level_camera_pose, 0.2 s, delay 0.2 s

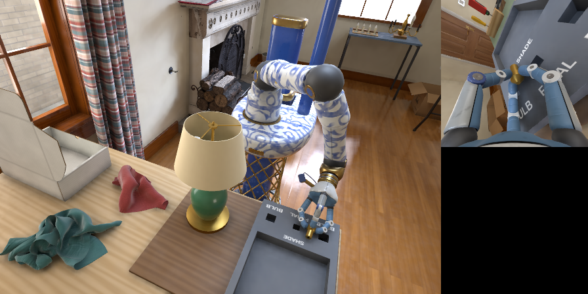R 314 625 508, -45 34 -82, 15 94 31, 18, tips 0 -13 143, 18 6 146, -18 6 145. Base. Camera 704, 4 58 82, 100 -7 0
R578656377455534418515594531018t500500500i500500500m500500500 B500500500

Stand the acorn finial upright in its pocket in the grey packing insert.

R578655377456537419515593534003t500503499i485495493m515495493
